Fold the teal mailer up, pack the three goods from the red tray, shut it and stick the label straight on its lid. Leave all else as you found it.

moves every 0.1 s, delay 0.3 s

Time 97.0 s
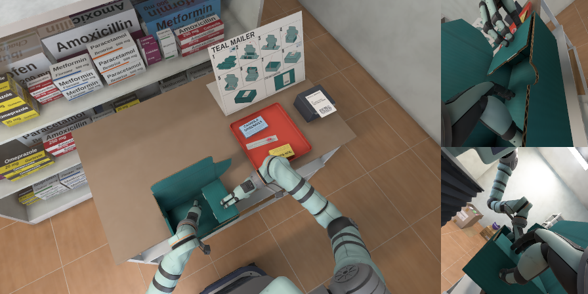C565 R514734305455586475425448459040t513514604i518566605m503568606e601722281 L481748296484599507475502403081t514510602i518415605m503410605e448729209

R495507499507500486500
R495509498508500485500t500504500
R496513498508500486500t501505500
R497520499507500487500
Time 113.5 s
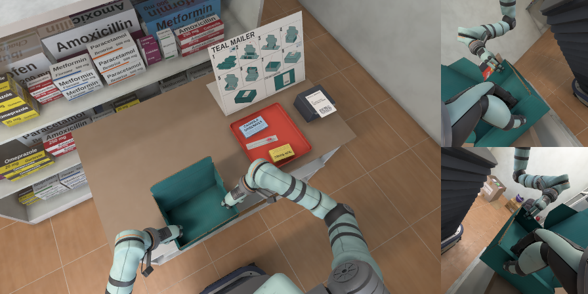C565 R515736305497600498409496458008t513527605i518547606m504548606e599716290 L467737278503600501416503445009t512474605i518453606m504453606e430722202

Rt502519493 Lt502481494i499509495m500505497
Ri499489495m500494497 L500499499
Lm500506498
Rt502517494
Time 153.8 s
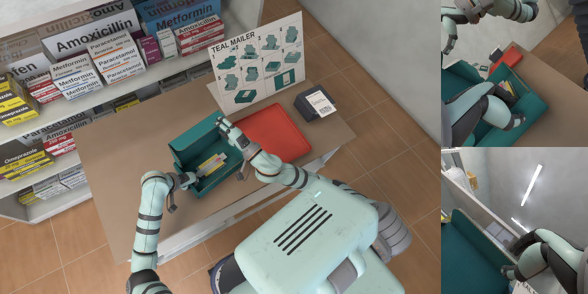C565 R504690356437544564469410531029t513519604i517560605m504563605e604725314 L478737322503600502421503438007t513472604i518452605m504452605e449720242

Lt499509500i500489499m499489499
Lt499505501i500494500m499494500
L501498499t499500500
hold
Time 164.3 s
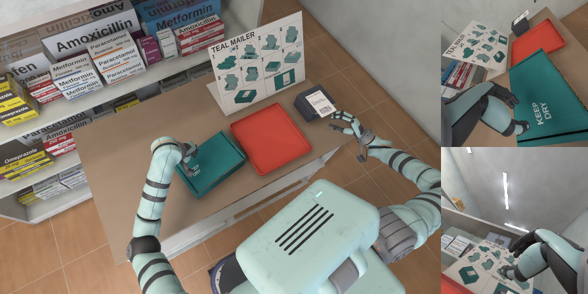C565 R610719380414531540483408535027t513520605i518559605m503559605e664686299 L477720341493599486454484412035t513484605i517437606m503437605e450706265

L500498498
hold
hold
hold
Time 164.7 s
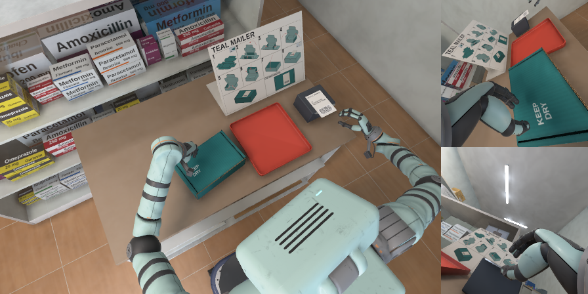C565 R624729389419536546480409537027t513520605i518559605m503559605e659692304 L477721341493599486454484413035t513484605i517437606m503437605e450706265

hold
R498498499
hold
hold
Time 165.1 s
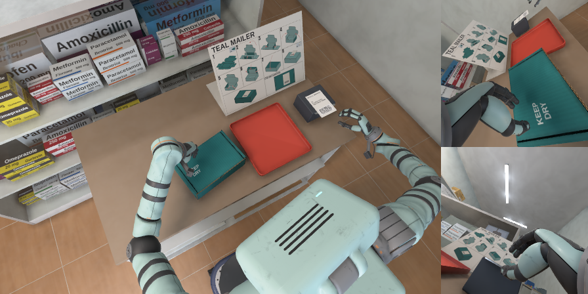C565 R624729388419537546480409537027t513520605i518559605m503559605e659692304 L477720341493599486454484413035t513484605i517437606m503437605e450706265

hold
R489503510
R479506520499500500500
R478505520
R483503514
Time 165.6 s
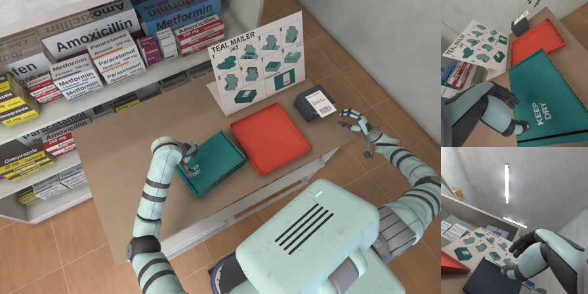C565 R623729389419537546480409537027t513520605i518559605m503559605e659692304 L477720341493599486454484413035t513484605i517437606m503437605e450706265

R491499507
hold
hold
Rt500503500i500497500m500497500
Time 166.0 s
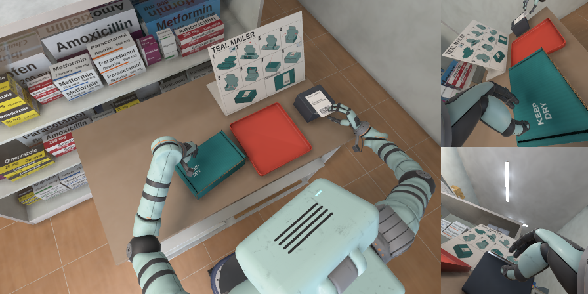C565 R615732397419537545480410538027t513520605i518559605m503559605e652697310 L477721341493599486454484413035t513484605i517437606m503437605e450706265

Rt500505500i500495500m500495500
Rt500505500m500495500
Rt500505500i500495500m500495500
Rt500504500i500495500m500495500
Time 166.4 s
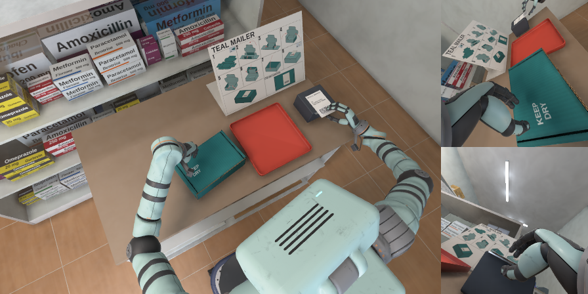C565 R614732398419537546480410538026t513520605i518559605m503558605e652697311 L477720341493599486454484413035t513484605i517437606m503437605e450706265

Rt500504500i500495500m500495500
Rt500505500i500495500m500495500
Rt500505500i500494500m500495500
Rt500505500i500494500m500495500
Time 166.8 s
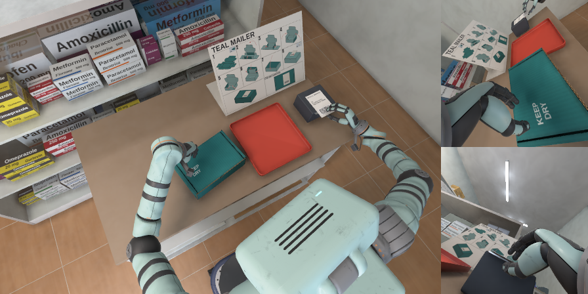C565 R614732398419537546480410538014t513526605i518553605m503552605e652697311 L477720341493599486454484413035t513484605i517437606m503437605e450706265

Rt500505500i500494500m500494500
Rt500501499i500497499m500499499
Rt501509496i499495497m500496497
R499499499t502516493i499491495m501494496
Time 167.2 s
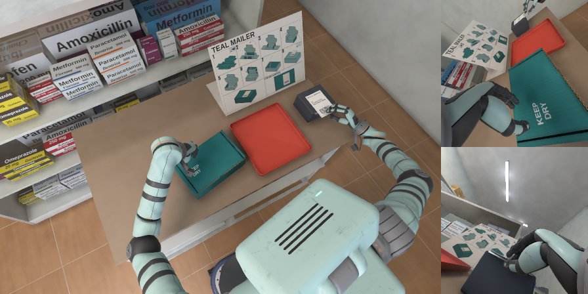C565 R614732398419537546480410538003t513531605i518546606m503547606e652697311 L477720341493599486454484413035t513484605i517437606m503437605e450706265

Rt502520492i499490494m501492496
hold
R500497498t501517493m500491496
R500487498
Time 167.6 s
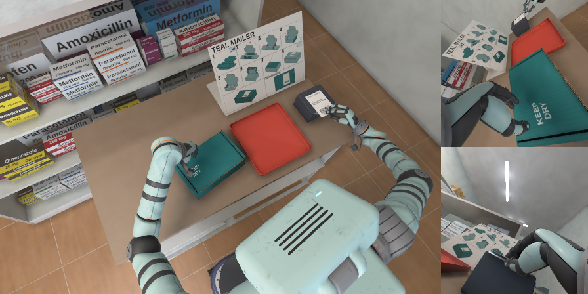C565 R614732398419537546480410538000t513532604i518543605m503547605e652697311 L477720341493599486454484413035t513484605i517437606m503437605e450706265

R500474495m500491495
R495465486501499502500t502515493i497489495m501493496
R486463478501498504500
R474471473501496505500
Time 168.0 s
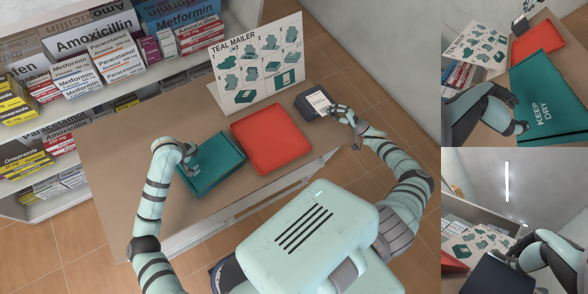C565 R614730398419537546480410538000t513535603i519543604m503545605e653696310 L477721341493599486454484413035t513484605i517437606m503437605e450706265

R462482472501494505500
R454490478501492505500
R451494483500491504500
R449496486500490504500i502487494m500495498
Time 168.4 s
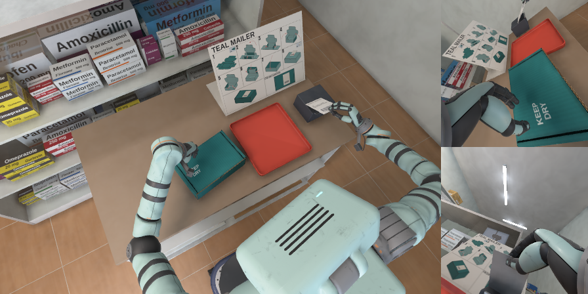C565 R610717391417534544483409537000t512536603i514543605m504544604e662687303 L478720340493599486454484413035t513484605i517437606m503437605e450706265

R448496488501491504500
R447497489501492503500
R447497488500493502500i496491496
R448497485501495502500i495494497m499493496
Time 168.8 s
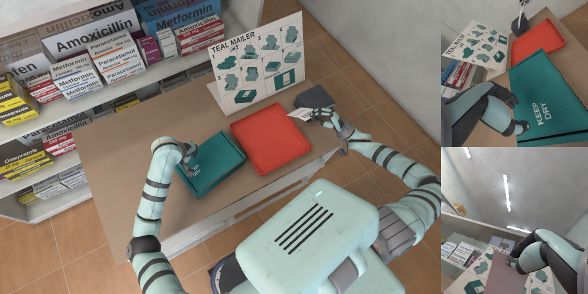C565 R587714381410527533485408535000t512536603i516543605m504543604e660691304 L477720341493599486454484413035t513484605i517437606m503437605e450706265

R448497483
R449496480501500502500t504515494i498491495m500493496
R450496478500501503500
R450496477500503503500
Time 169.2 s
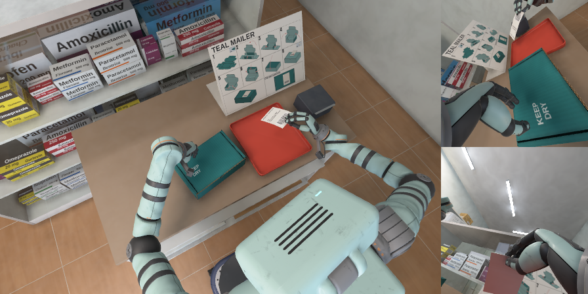C565 R566713377406524525485407533000t512535603i520541604m504545605e652700308 L477720341493599486454484413035t513484605i517437606m503437605e450706265

R450496476501505504500
R451497475501505504500
R451497474500504504500
R453497471500503503500
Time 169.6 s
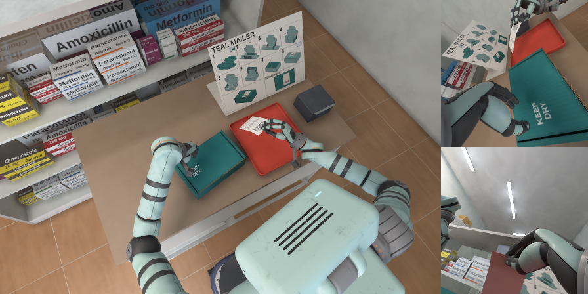C565 R541712367405519526490406532000t513535603i520542604m504544605e642713306 L477720341493599486454484413035t513484605i517437606m503437605e450706265

R455498468500502502500
R457501467
R461503469
R477502481
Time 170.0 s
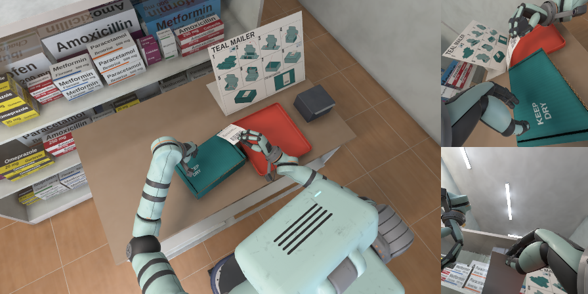C565 R520711356407513533498405532000t513535603i520542604m504544605e623729296 L477720341493599486454484413035t513484605i517437606m503437605e450706265

R493500493t504512495i497492496m500494497
Rt504510496i497493497m500495497
Rt504509496
Rt504509497
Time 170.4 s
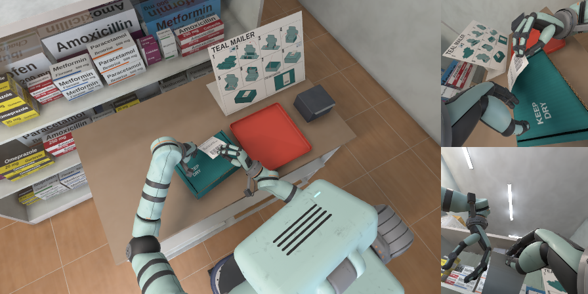C565 R505712345407513534499405532000t513535603i520542604m504544605e609735288 L477720340493599486454484413035t513484605i517437606m503437605e450706265

Rm500496498
R501498499
hold
hold
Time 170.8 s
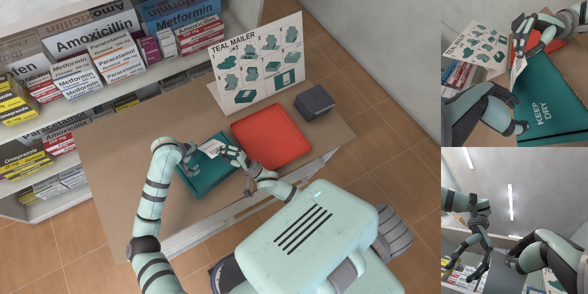C565 R504713344407513534499405532000t513535603i517543605m504544604e609735288 L477720341493599486454484413035t513484605i517437606m503437605e450706265

R501499500
hold
hold
R501498499505497495500
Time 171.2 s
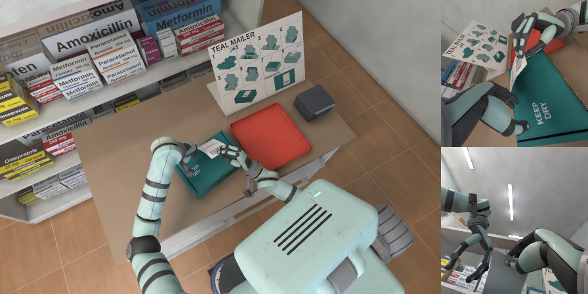C565 R504713344407513534499405532000t513535603i517543605m503544604e609735288 L477720340493599486454484413035t513484605i517437606m503437605e450706265

R501497499508495490500
R501498500505496493500
hold
R500498499501500500500
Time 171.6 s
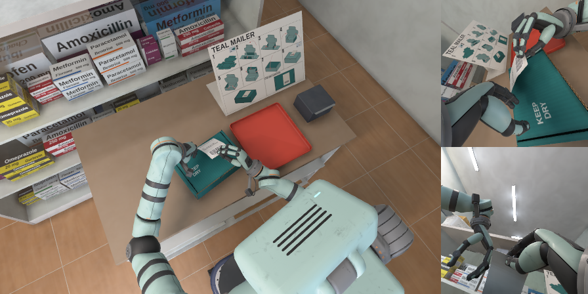C565 R505713344407516532493404528000t513535603i517543605m503544604e611734290 L477720340493599486454484413035t513484605i517437606m503437605e450706265

R500498498
hold
Rt502509496
hold
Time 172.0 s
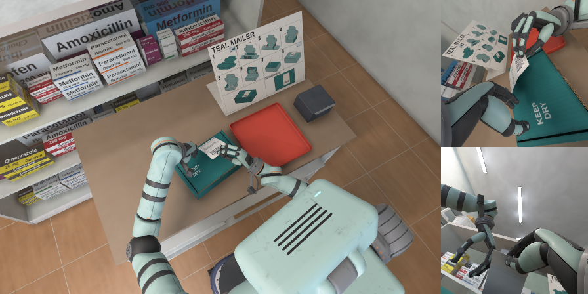C565 R505713344407519530488404524000t513535603i517543605m503544604e614732295 L477720341493599486454484413035t513484605i517437606m503437605e450706265

R500502499 L501502500
R501508498 L503507502
R502512496498500500500 L504508502
R503513495496500498500
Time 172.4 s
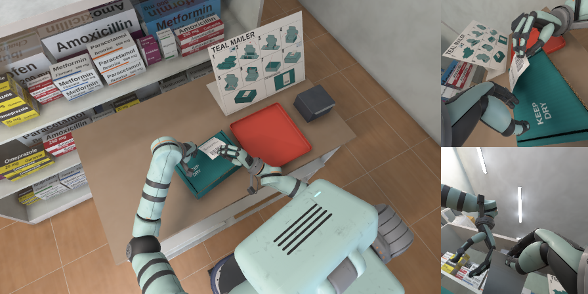C565 R505713344407519530488404524000t513535603i517543605m503543604e614732295 L477721341493599486454484412035t513484605i517437606m503437605e450706265

R504512495495500496500
R504512494494500495500
R504512494492500494500
R503512496491500493500
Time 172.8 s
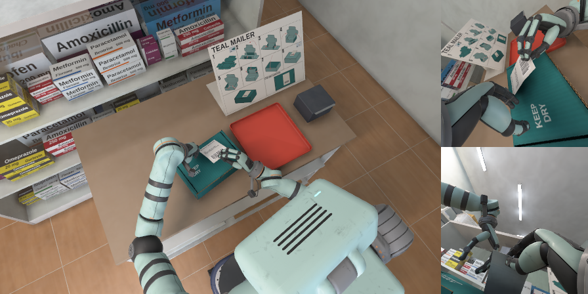C565 R506719343407522529486405528000t513535603i517543605m503543604e614733293 L478724341493599486454484413035t513484605i517437606m503437605e451707265

R502511497490500491500
R501507498488500490500
R501505498490500492500
hold
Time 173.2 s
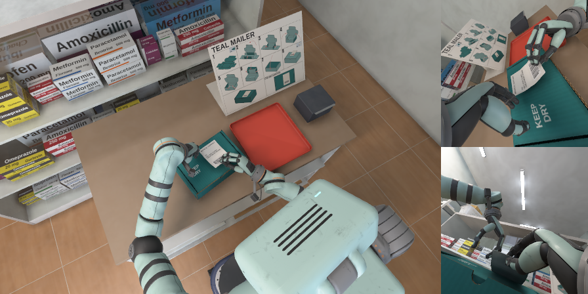C565 R507725341410535526477411540000t513535603i517543605m503543604e617733289 L478723341493599486454484413035t513484605i517437606m503437605e451707265

hold
R501498499500500500500
hold
hold
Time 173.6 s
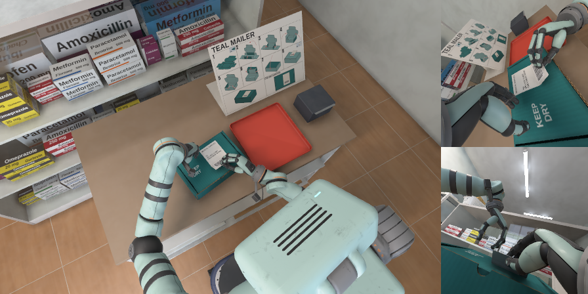C565 R507728341413545521470419549000t513535603i517543605m503543604e616734285 L478723341493599486454484413035t513484605i517437606m503437605e451707265

hold
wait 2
L514500508500501500500
L526502517500502500500
L525506517e521500515
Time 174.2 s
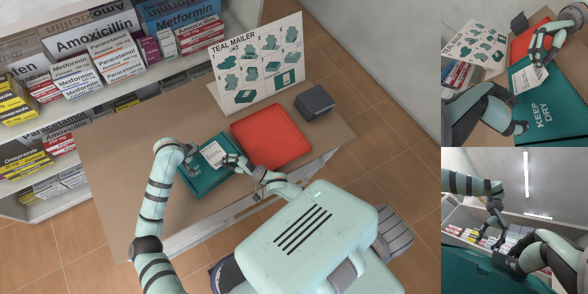C565 R508728341413545521470419549000t513535603i517543605m503543604e616734285 L478723341493599486454484413035t513484605i517437606m503437605e451707265

L518510512
L509513505
Rt501507498i500495498m500498499 L502513501
Rt500502499i500498499m500499499 L500508499
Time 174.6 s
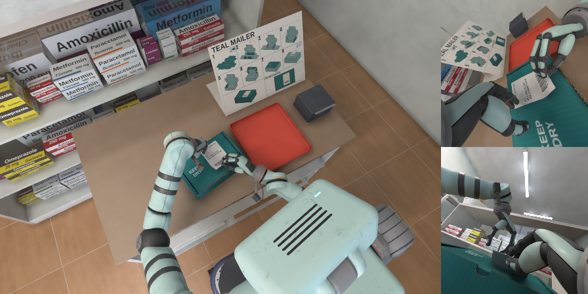C565 R508728341413545521470419549000t513535603i517543605m503543604e616734285 L486725347492599486453484413035t513485605i517437606m503437605e458706270

Rt500499500i500501500m500501500 L500506498
Rt501499500i500502500m500501500 Li501498500
Rt501498500i500502500m500502500
Rt501498500i500503500m500503500 Li501497501
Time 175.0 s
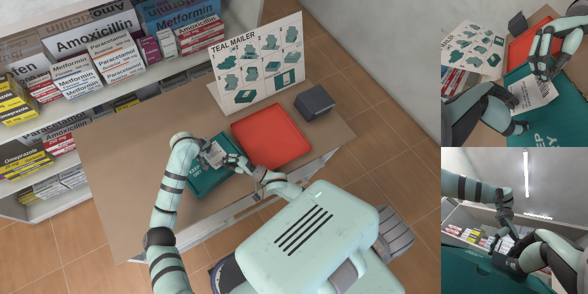C565 R508728341413545521470419549000t512534603i518543605m503543604e616734285 L489729349493599486453485413034t513485605i517438605m503437605e460708270

Rt501494500i500507500m500507500 Li501496501m500498501
Rt501492501m500507501
Rt501491501i500506501 L499505497i501495501m500497502
Rt501492501
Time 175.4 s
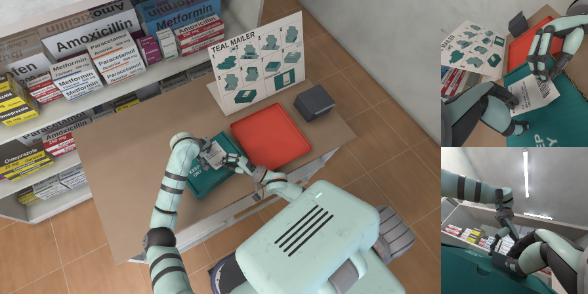C565 R508728341413545521470419549001t512532603i518545605m503546604e616734285 L489730349493599487453486413033t513484605i517439605m503438604e460708270

Rt501491501i500504501m500504501 Li502494501m500497502
R500497498501500499500i500503500m500503500
R501495497502501498500t502493500i500503500m500504500 Lm500496502
R503493494503501498500t502492500i500504500m500504500 Li501494501
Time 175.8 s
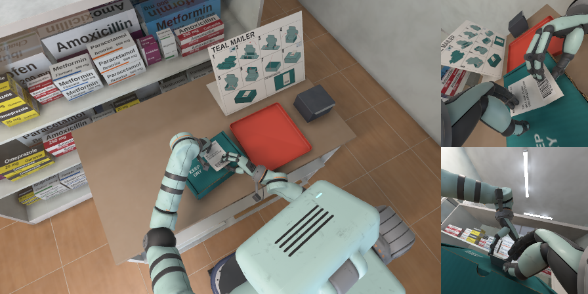C565 R508728341413545521470419549016t512524604i518552605m503552605e616734286 L489729349493599487453486413034t513484605i517439605m503438605e460708270

R505491490503501497500t503494500i500504500
R508490486503500494500 Li500493501
R510490486503500492500t504498500m500501500 Lm500494502
R508492491502500495500t504501500
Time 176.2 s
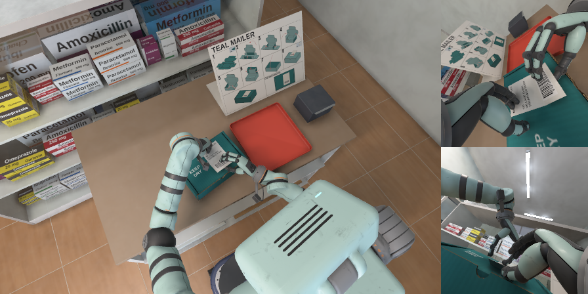C565 R508727340415547523468418547027t510517604i518556605m503556605e616734284 L489729349493599487452486413033t513484605i519439605m504439605e460708270

Rt501505500 Li499493501
R499500500t499506500 Li499493501m499494502
R499500500
Rt499503500 Li498493501
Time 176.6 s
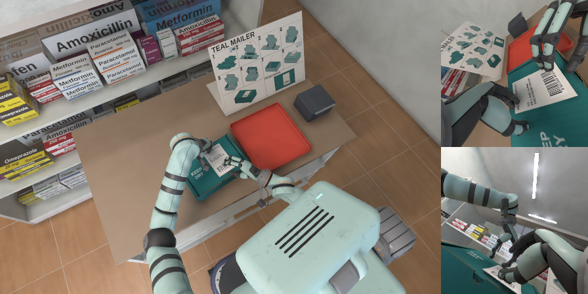C565 R512723335419553526461419544033t514513605i518559605m503558605e618734279 L489729349493599487452486413034t513484605i519438605m504438605e460708270

R498498503500500499500 L496504498
R491491514501499496500 L488496490499500501500i498492501
R485486525502499493500e481500529 L480488480499501501500
R484490522503498489500e480498530 L475489471499503500500i500501500m500499500
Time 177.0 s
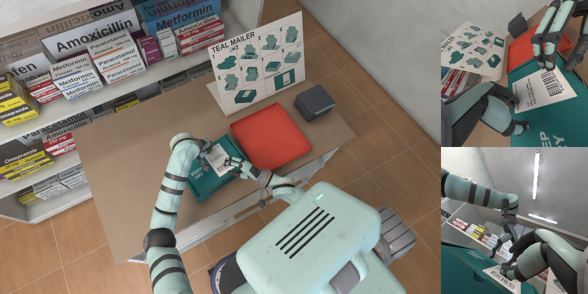C565 R512724334419553526461419544027t513519605i518559605m503559605e618734279 L489729349493599487452486413034t513484605i519437605m503438605e460708270

R486495514505498485500e484495531 L475496467499503500500i501506499m500503499
R485499514506498484500e483492534 L483507476m501504498
R481502519505497485500e481489536 L491514489
R479506523504497489500e479488534 L496511497i500502500m500502499
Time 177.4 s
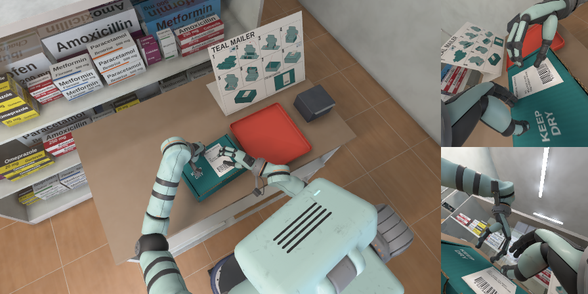C565 R507721343423559526454422542026t513520605i518559605m503559605e612734290 L483727344493599487451485414041t513484605i517430606m503432607e454709265

R479509524502498494500e481489528
R483513519501500497500e487493518 Lm500501501
R491515511e494497507
R503510495500500500500e504503494
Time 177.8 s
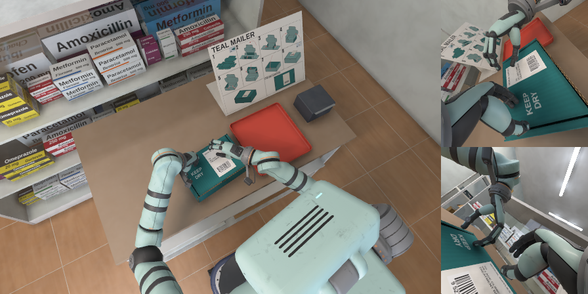C565 R498722352438573528435432533026t513520605i518559605m503559605e604730304 L477729336493599487449485415036t513485604i518436605m504436605e451712258

R512504481 L498505497
R515502476t500495501
R516501476t500493501 Lm500499501
R516501475t500492501 Li499499501
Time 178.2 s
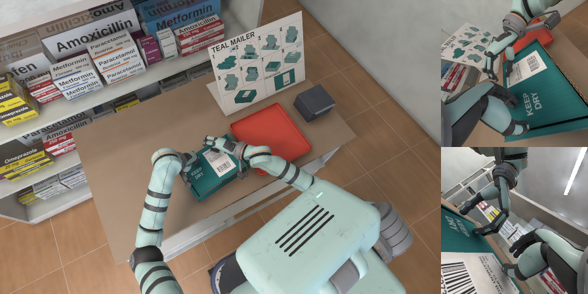C565 R495728356439574528433433532022t513524604i518559605m503559605e602728308 L477730336493599488449486415035t513485605i518437605m504437605e451712258

R516501475t500491501
R516501475t500490501
R515502477t500489502
R510502486
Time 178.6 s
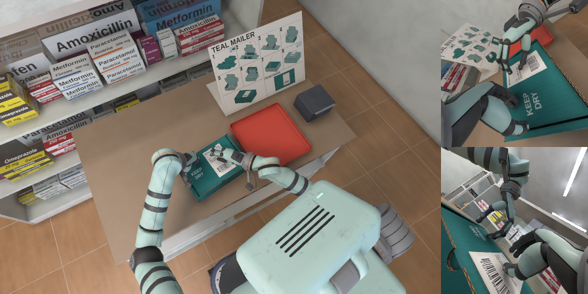C565 R502728346439574528433433532021t513525604i518559605m503559605e608732298 L478729336493599488449486415035t513484605i518437605m504437605e451712258

Rt500488502
R500501498t500487502 Lm500500501
Rt500486502
R501498499t501485502
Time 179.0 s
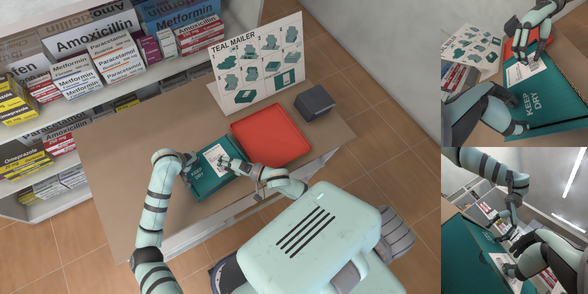C565 R508729338439574528433433532022t512524604i518559605m503559605e614733290 L477729336493599488449486415035t513484605i518437606m503437605e451712258

R506482500t501484501
R512466501t501483501i500502500m500502500 L497502497i499499500
R518466505t500497499i500503500m500503500 L495485491
R523475508t500504499i500503500m500504500 L492467482499500501500t500502500i500497499m500497500
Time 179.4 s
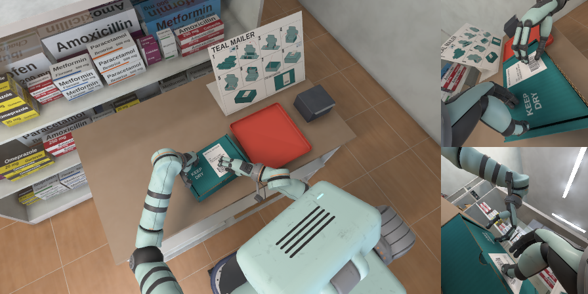C565 R509727337440575528433433532027t513519605i518559605m503559605e614733291 L478729336493599488449486415035t513484605i518437606m503437605e451712258

R523482508i500504500m500504500 L490463470t500503500
R522488507t499502500i500505500m500505500 L487472460t500502500i501498500m500498499e474490479
R520492508t499499500m500504500 L485482457t500505500i500496500m500496499e477495472
R518495509 L484488458t500503500i500498500m500498500e479495468
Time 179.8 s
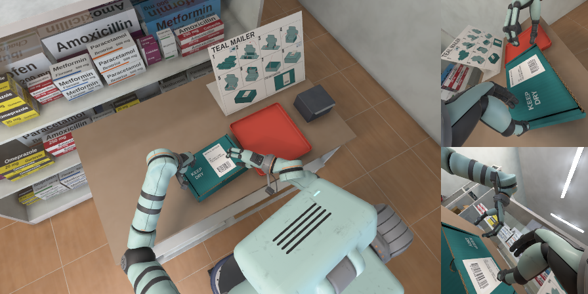C565 R517715340440575528433433532037t513512605i518562605m503562605e620730296 L475721331492599487449485415037t513485604i517435605m503435606e447709257

R518497510t500496500i500504500m500504500 L484493459t500506500i500495500m500494500e481496465
R518498510t500498500i500502500m500502500 L486496462m500496500e484497466
R518498509t500495500i500505500m500505500 L492497476e491498479
R517498509i500504500 L497498491t500502500
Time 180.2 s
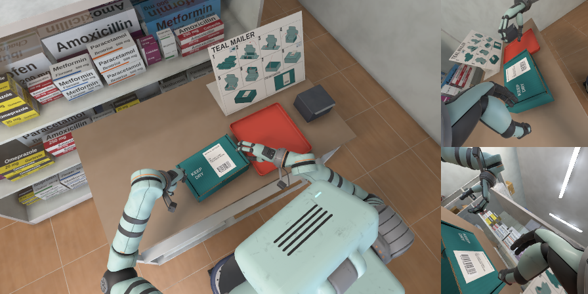C565 R525712344439575528433433532041t513512605i518566605m503566606e629725300 L469714315492599487449485415044t513489605i518432605m503432605e436706245

R511499506
hold
hold
hold
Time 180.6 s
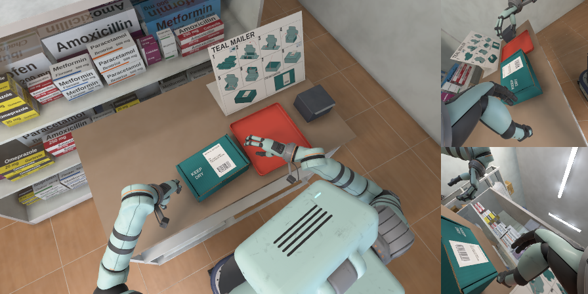C565 R533712348440575528433433532051t512508605i518571605m503571606e638718302 L465713304492599487449485415052t512493605i518429605m503428605e431706235

hold
hold
hold
hold
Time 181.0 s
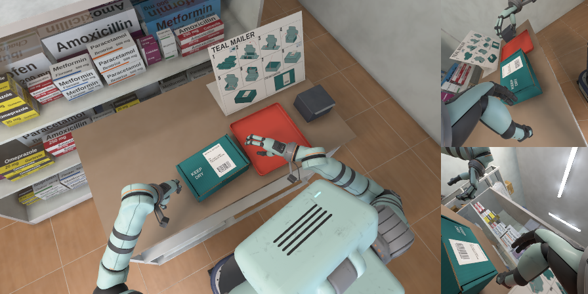C565 R533712349440575528433433532052t512507605i518572605m503572606e639718302 L465713304492599487449484415052t512493605i518429605m503428605e431705235

hold
hold
hold
hold
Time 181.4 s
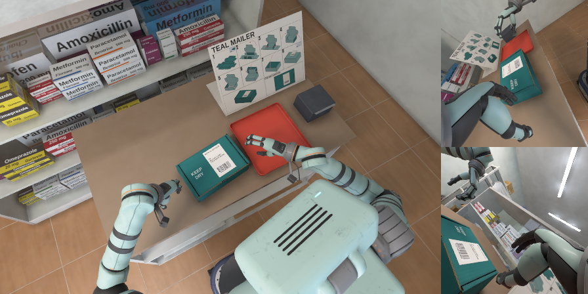C565 R533712349440575528433433532052t512507605i518572605m503572606e639718302 L465713304492599486449484415052t512493605i518429605m503428605e431705235

hold
hold
hold
hold
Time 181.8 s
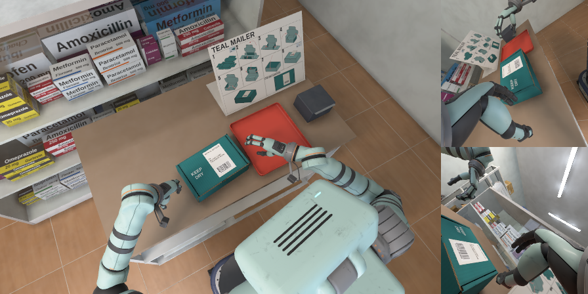C565 R533712349440575528433433532052t512507605i518572605m503572606e639718302 L465713304492599487449484415052t512493605i518429605m503428605e431705235

done
